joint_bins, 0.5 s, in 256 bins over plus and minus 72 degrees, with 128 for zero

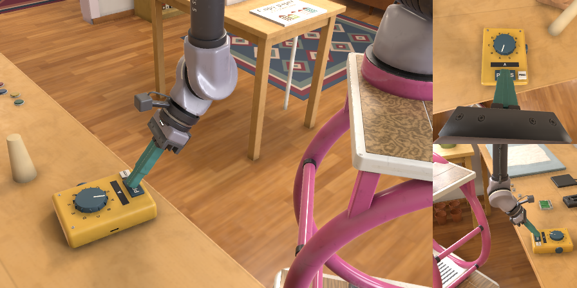R joints -30 53 -7 129 150 47 -5, 703 152 61, 48 36 -80, 60 -80 0, 0. Camera 438 728 608, 15 -79 -59, -98 -21 3

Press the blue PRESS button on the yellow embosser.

129 108 127 141 125 120 132 146
